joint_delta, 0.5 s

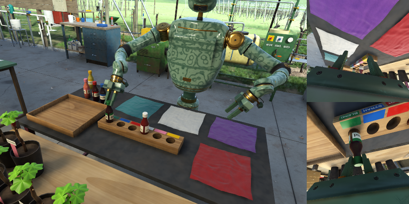R joints 63 42 -65 80 65 -70 59, 641 -288 156, 57 1 -82, -2 100 0, 26. L joints 18 67 -23 107 117 -80 -33, 413 315 160, 16 -55 -82, 96 28 0, 59. Torso joints 391. Base. Camera 1360 300 666, -80 -36 -48, -44 90 5

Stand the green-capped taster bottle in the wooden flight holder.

R492495499489489515495492 B500500500
